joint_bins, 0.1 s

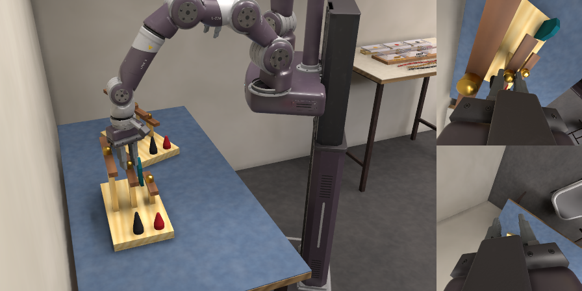R joints 35 -4 25 118 0 21 75, 353 -396 364, 28 -20 -94, -89 31 -33, 40. L joints 30 39 29 76 0 36 -72, 448 413 183, 0 0 -100, -66 -75 0, 24. Torso joints 816. Base. Camera -8 1460 845, 16 -86 -48, -98 -17 -1

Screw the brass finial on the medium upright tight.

128 128 128 128 128 128 128 109 128 128 128 128 127 128 83 0 128 128 128 128
